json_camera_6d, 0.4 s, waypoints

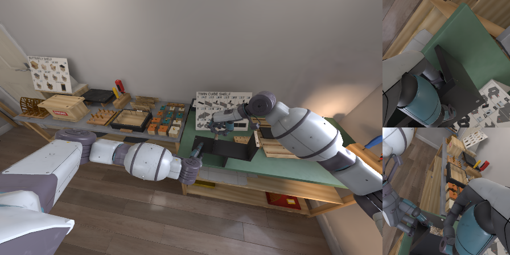R 134 30 655, -9 68 73, -90 -36 23, 0, tips 24 49 132, 28 65 134, 9 54 87. L 61 119 773, 42 -64 64, 1 -71 -71, 8, tips 23 -41 154, 32 -70 154, 7 -70 155. Base. Camera 755, 0 -71 -71
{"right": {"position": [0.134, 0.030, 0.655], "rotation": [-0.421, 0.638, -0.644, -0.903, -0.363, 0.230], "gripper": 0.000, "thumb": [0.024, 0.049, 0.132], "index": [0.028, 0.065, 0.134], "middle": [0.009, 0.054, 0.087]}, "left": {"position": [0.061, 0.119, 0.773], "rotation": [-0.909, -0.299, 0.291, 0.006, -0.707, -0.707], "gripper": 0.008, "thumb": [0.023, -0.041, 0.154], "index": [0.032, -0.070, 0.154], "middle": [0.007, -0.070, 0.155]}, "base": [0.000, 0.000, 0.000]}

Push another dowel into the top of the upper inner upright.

{"right": {"position": [0.135, 0.048, 0.672], "rotation": [-0.421, 0.637, -0.646, -0.903, -0.361, 0.233], "gripper": 0.000, "thumb": [0.028, 0.073, 0.119], "index": [0.032, 0.044, 0.121], "middle": [0.009, 0.055, 0.083]}, "left": {"position": [0.061, 0.119, 0.773], "rotation": [-0.909, -0.298, 0.293, 0.003, -0.707, -0.707], "gripper": 0.000, "thumb": [0.028, -0.083, 0.135], "index": [0.029, -0.043, 0.141], "middle": [0.007, -0.054, 0.147]}, "base": [0.000, 0.000, 0.000]}
